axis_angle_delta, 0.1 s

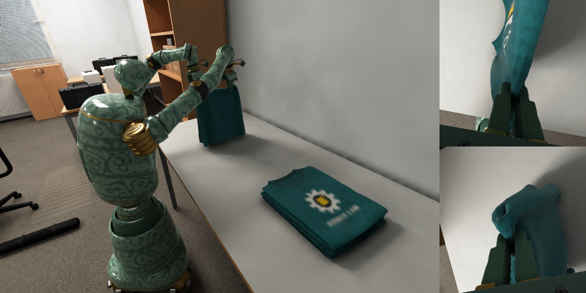R 674 56 323, 26 31 -91, 0 -95 -32, 7. L 489 62 328, 14 0 -99, 0 -100 0, 7. Base. Camera 59 -1014 623, 38 79 -48, 88 -47 -9

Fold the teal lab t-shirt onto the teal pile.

right position: 0.2 0.0 0.0; rotation: 0.23 -0.89 -0.40 0.3; gripper: 0.5
left position: 0.1 0.0 0.0; rotation: -0.29 -0.95 0.13 0.2; gripper: 0.5
base: 0.0 0.0 0.0
